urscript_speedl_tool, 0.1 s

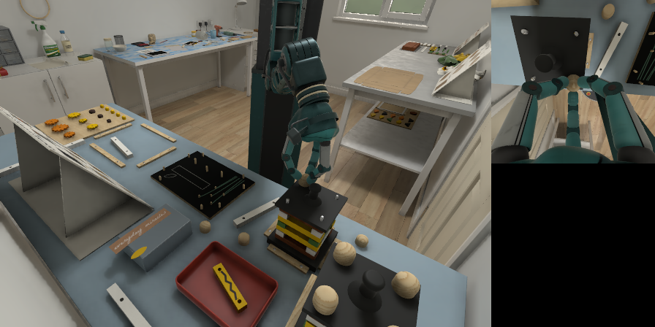R 146 342 444, 1 99 -12, -41 11 90, 18, tips 0 -17 153, 15 8 153, -15 9 153. Base. Camera 501, 2 58 81, 100 -3 0

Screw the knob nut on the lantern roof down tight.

speedl(in_tool([0.001, -0.004, -0.043, -0.02, 0.00, -0.25]), a=5)
rq_move(253)
set_thumb([0.000, 0.000, 0.000])
set_index([0.000, 0.000, 0.000])
set_middle([0.000, 0.000, 0.000])
set_base([0.000, 0.000, 0.00])
